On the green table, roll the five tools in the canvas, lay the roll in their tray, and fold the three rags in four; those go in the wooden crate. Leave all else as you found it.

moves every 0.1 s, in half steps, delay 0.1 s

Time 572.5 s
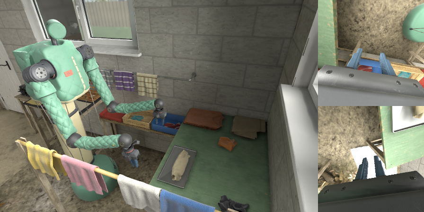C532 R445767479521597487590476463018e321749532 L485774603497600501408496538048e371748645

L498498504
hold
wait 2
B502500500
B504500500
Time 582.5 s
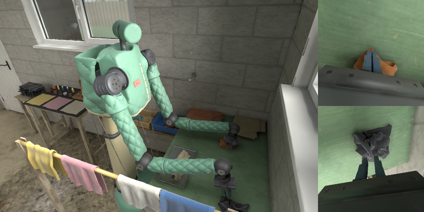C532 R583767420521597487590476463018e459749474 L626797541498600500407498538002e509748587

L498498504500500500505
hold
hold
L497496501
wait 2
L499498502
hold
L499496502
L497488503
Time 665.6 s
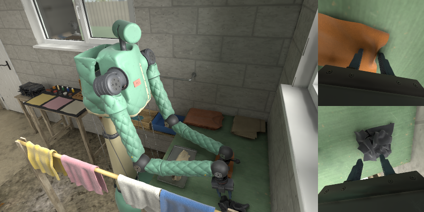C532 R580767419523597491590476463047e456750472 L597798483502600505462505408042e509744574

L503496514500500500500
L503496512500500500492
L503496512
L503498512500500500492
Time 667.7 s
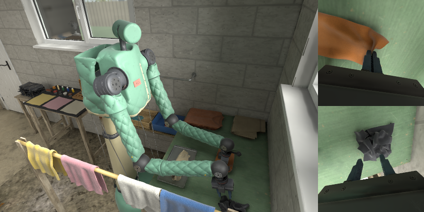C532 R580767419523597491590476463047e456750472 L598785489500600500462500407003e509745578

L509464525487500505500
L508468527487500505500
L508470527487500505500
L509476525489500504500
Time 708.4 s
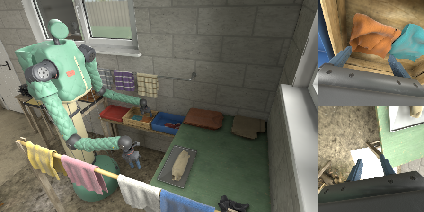C532 R446767475523597491590476463047e322750528 L443829719510596525407500537100e317747731

L475452463521496492500
L475454463522498490500
L473454467520498489500
L472456468517496490500
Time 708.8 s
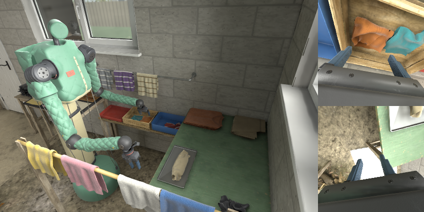C532 R446767475523597491590476463047e322750528 L439819712516591539406501535100e311748729

L470458468517496492500
L469458467518496493500e480506476
L467458466519498491500
L464458467517498490500
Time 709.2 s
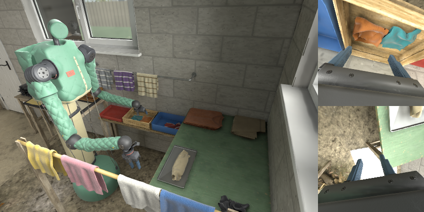C532 R446767475523597491590476463047e322750528 L433811706520584550406503533100e306748726

L460460466517498490500
L463464469517496492500
L476476481511498494500
hold
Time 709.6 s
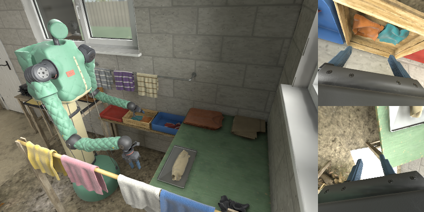C532 R446767475523597491590476463047e322749528 L426803699525576560405505532100e300748723

hold
hold
hold
hold
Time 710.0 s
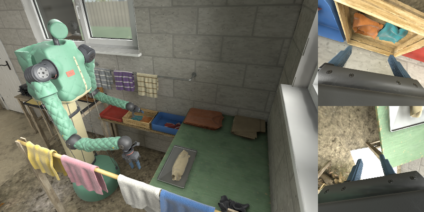C532 R446767475523597491590476463047e322749528 L425802698526574562405506532100e299748723

hold
L498498499
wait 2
L517516516491502505497
L538536534485504509500
L547544542482504512500
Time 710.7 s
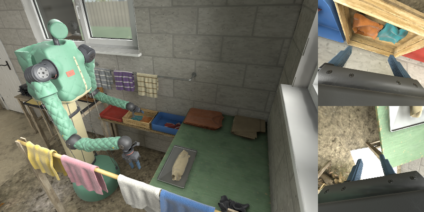C532 R446767475523597491590476463047e322749528 L426804699525576560405505532100e300748724

L544544540480504511497
L537542536480506511497
L536540533480506511497e539502510
L534540532480506511497
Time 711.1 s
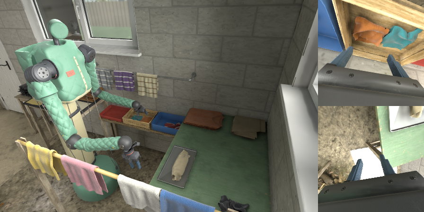C532 R446767475523597491590476463047e322749528 L436815708519586547406501535093e310748728

L529540528481504509497
L529538530482502507497
L527538529482502507497
L524538530482500507497
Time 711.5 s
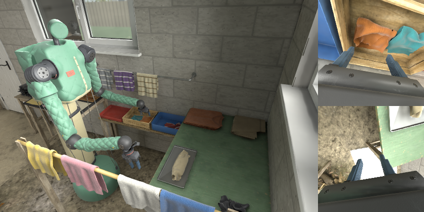C532 R446767475523597491590476463047e322749528 L442823714515592536407500537088e315748730

L523538527482500507497
L522536525482500505497e538504497
L519534521482500505497e535504495
L512532514482500507497e533504495
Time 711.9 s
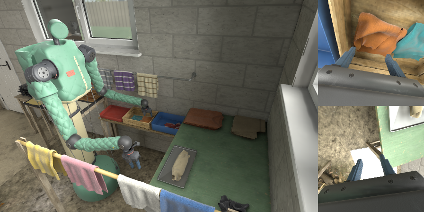C532 R446767475523597491590476463047e322749528 L448831720510597524407500538082e322748731

L507528509484500506497
L501524503489500504497
L499520497496500500497
L498518499500500500497
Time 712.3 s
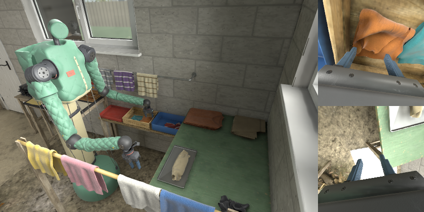C532 R446767475523597491590476463047e322750528 L450839722505599513407500537075e327748731

L496518498500500500497
L498516499500500500497
L498514499500500500497
L498510499500500500497
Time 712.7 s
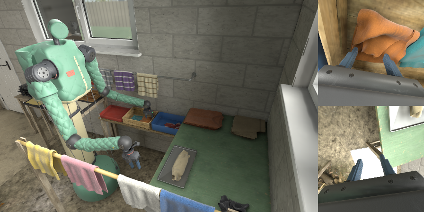C532 R446767475523597491590476463047e322750528 L450843722505599513407500537070e328748730

L498508499500500500497
L498504499501500498497
L498500499501500498497
L498498499500500500497
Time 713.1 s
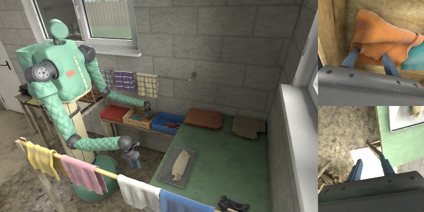C532 R446767475523597491590476463047e322750528 L450845722505599513407500538064e328749729

L498496499500500500497
L498496499500500500497
L497496501500500500497
L498496499500500500497
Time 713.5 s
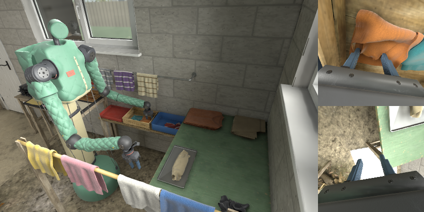C532 R446767475523597491590476463047e322750528 L450845722505599513407500538057e328749729

L498496499500500500497
L498498499500500500497
L498498499500500500497
L498496499500500500497
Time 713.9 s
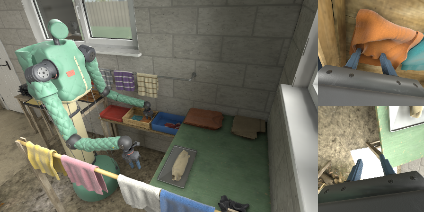C532 R446767475523597491590476463047e322750528 L450845722505599513407500538051e328749729

L498496499500500500497
L498496499500500500497
L498496499500500500497
L498496499500500500497
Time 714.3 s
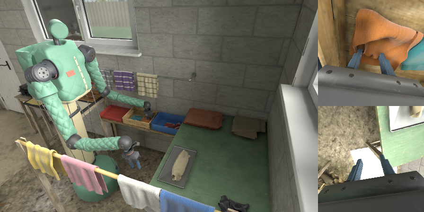C532 R446767475523597491590476463047e322750528 L450845722505599512407500538046e328749729

L498498499500500500497
L498498499500500500497
L498496499501500498497
L498496499501500498497
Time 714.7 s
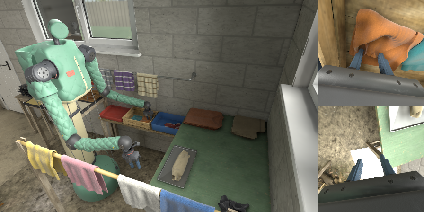C532 R446767475523597491590476463047e322750528 L450845722505599512407500538040e329749729

L498496499500500500497
L498496499500500500497
L500496500500500500497e507506488
L498498499500500500497e501516463
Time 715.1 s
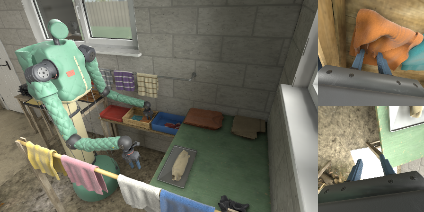C532 R446767475523597491590476463047e322750528 L450845722505599513407500538033e328749729

L498496499500500500497e497524440
L498496499502500501497e497526427
L500496500503500499497e500526424
L498498499501500498497e502524425
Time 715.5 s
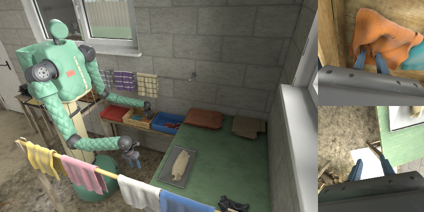C532 R446767475523597491590476463047e322749528 L450845722505599513407500538027e326754716

L498498499500500500497e505522424
L498496499500500500497e509520423
L498496499502500501497e510516426
L498496499502500501497e511510450
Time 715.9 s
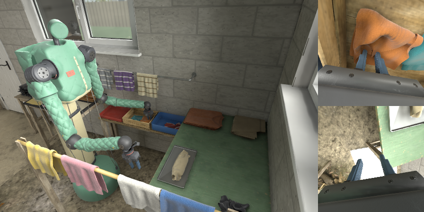C532 R446767475523597491590476463047e322750528 L450845722505599512407500538021e326758701

L498496499500500500497e510504476
L497498501501500498497
L498498499501500498497
L498498499500500500497
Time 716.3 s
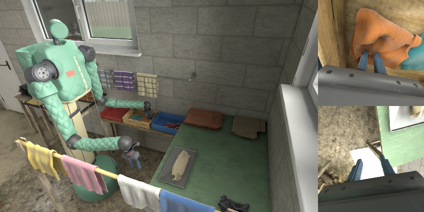C532 R446767475523597491590476463047e322750528 L450845722505599513407500538015e326758698

L498496499500500500497
L498494499500500500540
L498482499500500500540
L498470499500500500540
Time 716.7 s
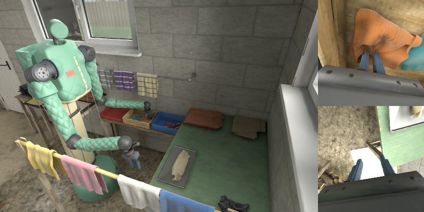C532 R446767475523597491590476463047e322750528 L450845722505599512407500538012e326758698

L498464499500500500540
L498466499500500500521
L500464500
L498468499
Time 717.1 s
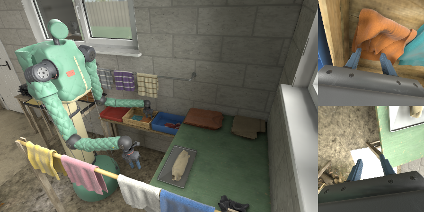C532 R446767475523597491590476463047e322750528 L450838722505599512407500538059e324758699

L498480499
L498490499
hold
hold
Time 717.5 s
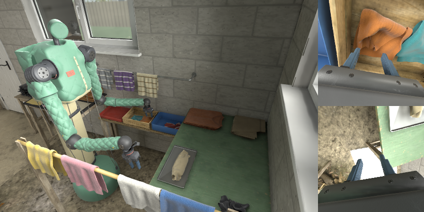C532 R446767475523597491590476463047e322749528 L450835722505599512407500538059e323758700

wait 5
L499496497e508502491
hold
hold
hold
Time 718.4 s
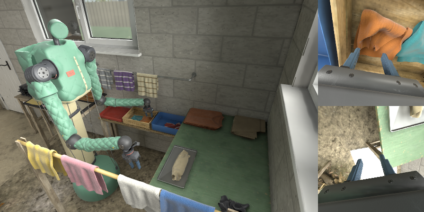C532 R446767475523597491590476463047e322750528 L450835722505599512407500538059e324758699

L498496499500500500460
L498496499500500500460
L500496500500500500460
L500498500500500500471
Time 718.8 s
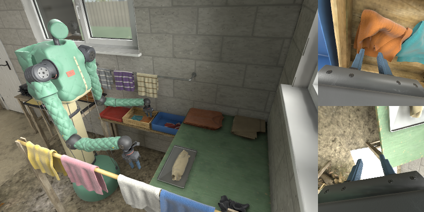C532 R446767475523597491590476463047e322750528 L450835722505599512407500538024e324758699

hold
L499498497
L499500497
L498504499
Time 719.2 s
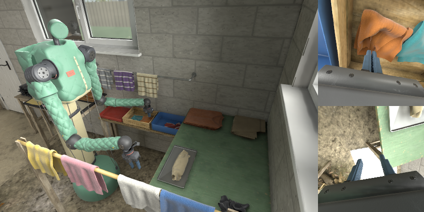C532 R446767475523597491590476463047e322750528 L450835722505599512407500538002e324758699

L498510499
L498512499
L498516499
L498516499
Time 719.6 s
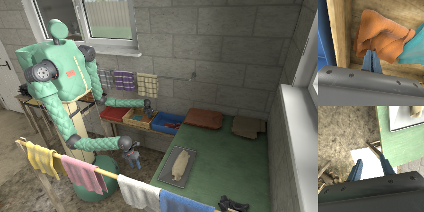C532 R446767475523597491590476463047e322750528 L450838722505599512407500538002e325758699

L498514499
L498514499
L498514499
L498514499
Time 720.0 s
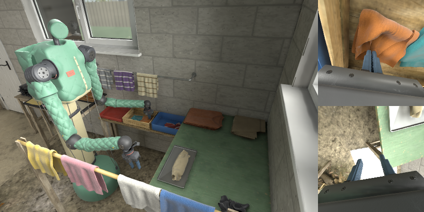C532 R446767475523597491590476463047e322750528 L450842722505599512407500538002e326758699

L498514499
L496514498e511502490
L498508499
hold
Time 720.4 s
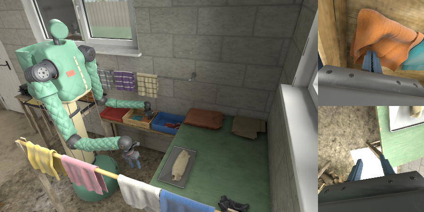C532 R446767475523597491590476463047e322750528 L450845722505599512407500538002e326758698

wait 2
L498498499
L498502499
hold
L498500499
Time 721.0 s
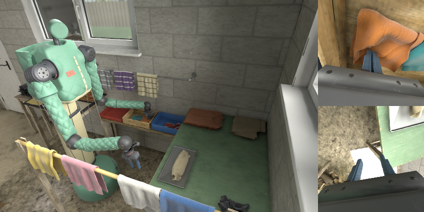C532 R446767475523597491590476463047e322749528 L450846722505599512407500538002e327758698

L497502503
L493500506
L489500510
L487502514
L484500517
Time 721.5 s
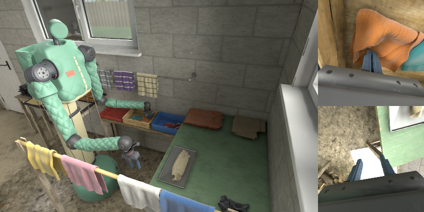C532 R446767475523597491590476463047e322749528 L450846723505599512407500538002e326758698

L481500518
L481500518
L481500518
L482500516
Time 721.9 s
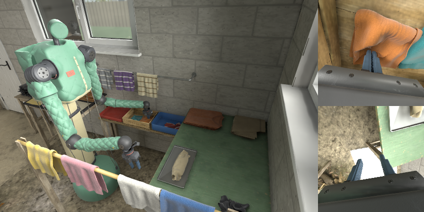C532 R446767475523597491590476463047e322750528 L447846726505599512407500538002e323758701

L483500514
L484502513
L484500513
L484500513e496500498
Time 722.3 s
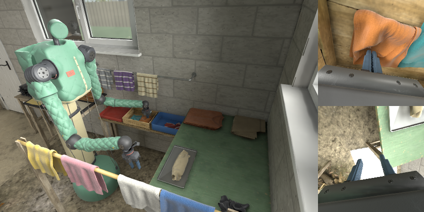C532 R446767475523597491590476463047e322749528 L444846729505599512407500538002e321757702

L482500512
L483500510
L483502510502500501500
hold
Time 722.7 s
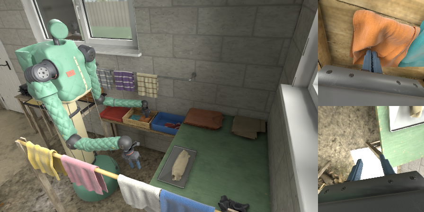C532 R446767475523597491590476463047e322749528 L441846731505599512407500538002e318757703

hold
hold
L496490500
L496480500
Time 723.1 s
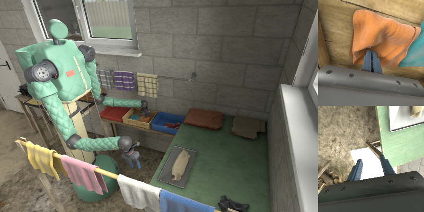C532 R446767475523597491590476463047e322749528 L441845731505599513407500538002e318757703

L496472500
L496468498
L496466498
L497464497501500498500e498502495
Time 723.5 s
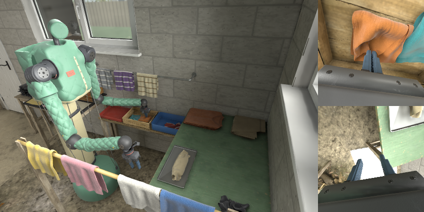C532 R446767476523597491590476463047e322750528 L440841731505599513407500538002e316757704

L496462494509500495500e488502486
L491460490516498494500
L484456482519498491500
L478454475519498491500
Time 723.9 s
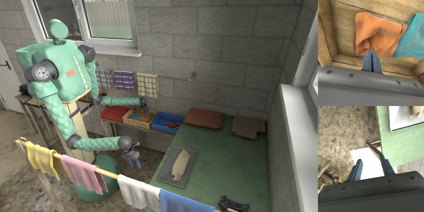C532 R446767475523597491590476463047e322749528 L439832729509597522407500537002e310756701

L472454468521498492500
L469452465521496492500e457500464
L468454462521496492500e456498461
L469456465519498491500e459496463
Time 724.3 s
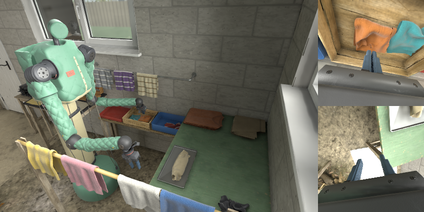C532 R446767475523597491590476463047e322750528 L434824723514593534406501535002e302756697

L469458465517498492500
L470460468517498492500
L470464469514498493500
L469464471514498493500
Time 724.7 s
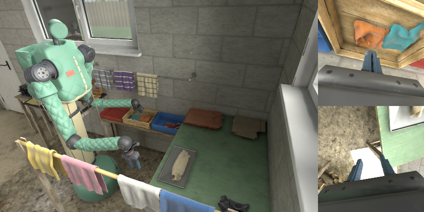C532 R446767475523597491590476463047e322749528 L427815716519587546406502534002e291754689

L468464469514498493500
L464464467514498493500e464490498
L464464467514498493500e465488520
L461468468514496493500e465486511
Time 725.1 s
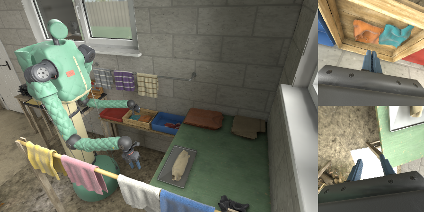C532 R446767475523597491590476463047e322749528 L421808710522581554406504533002e284753687

L461468468514496493500e469486502
L463470469512498492500e471488503
L476482479509500495500e483494504
L490494493e498500499
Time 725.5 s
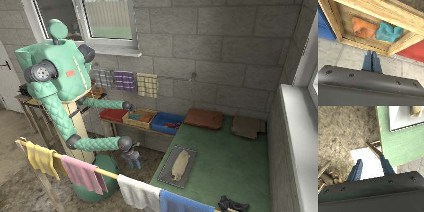C532 R446767475523597491590476463047e322749528 L413802703525575561405506532002e276749689

Le507504499
L499500502
hold
hold
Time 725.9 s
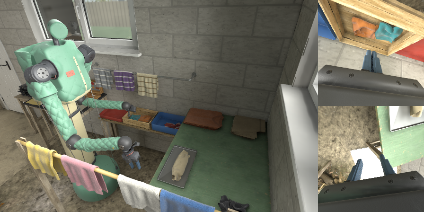C532 R446767475523597491590476463047e322750527 L413802703525574562405506532002e275749689

hold
L498500504
hold
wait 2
L512512518494500504538
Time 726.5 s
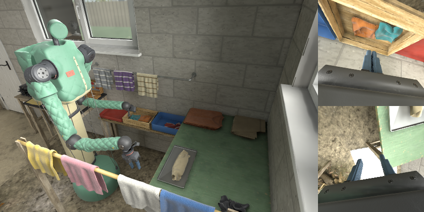C532 R446767475523597491590476463047e322750527 L413802703525574562405506532002e275749690

L524526534488502508500
L532534542483504508500
L530536541483504508500
L526534540485504509500
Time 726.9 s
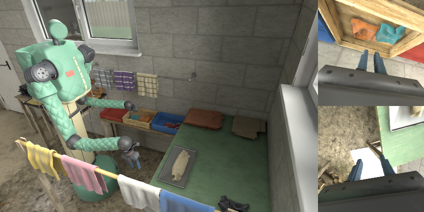C532 R446767475523597491590476463047e322750527 L418808709523580555406504533038e282751695

L526532535485504509500
L526532535483504508500
L523534534483504508500
L521534533485504509500
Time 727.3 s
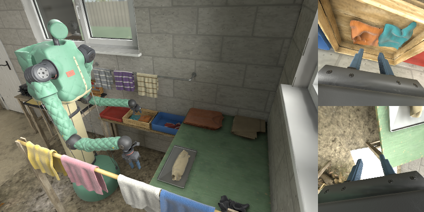C532 R446767475523597491590476463047e322750528 L424815717518587545406502535040e289752702

L521534531485504509500e543506523
L521534531483504508500e542506518
L520534530484502506500
L521536531484500506500
